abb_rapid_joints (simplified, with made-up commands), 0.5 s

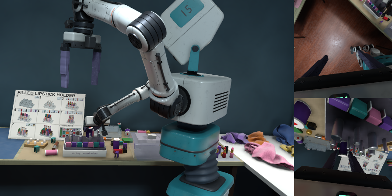R joints 87 -5 -123 57 46 -73 -66, 696 -86 884, 72 -41 -56, 49 87 0, 46. L joints 13 136 9 100 140 -101 14, 306 398 1241, 0 0 -100, 0 -100 0, 128. Torso joints 376. Base. Camera -399 1100 1390, 52 -84 -18, -84 -54 9
T_ROB_R: MoveAbsJ [86.5,-5.1,-123.3,56.9,46.4,-72.7,-66.1], v10, fine, tool0;
T_ROB_R: g_MoveTo 45.9;
T_ROB_L: MoveAbsJ [12.9,136.0,9.1,99.9,139.7,-101.5,13.7], v10, fine, tool0;
T_ROB_L: g_MoveTo 128.0;
Set_torso [376.4];
Set_base [0.0,0.0,0.0];

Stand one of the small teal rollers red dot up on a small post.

T_ROB_R: MoveAbsJ [95.5,2.3,-116.5,69.5,61.3,-91.1,-58.5], v300, fine, tool0;
T_ROB_L: MoveAbsJ [12.8,136.3,9.0,99.7,139.9,-101.5,13.6], v10, fine, tool0;
Set_torso [375.5];
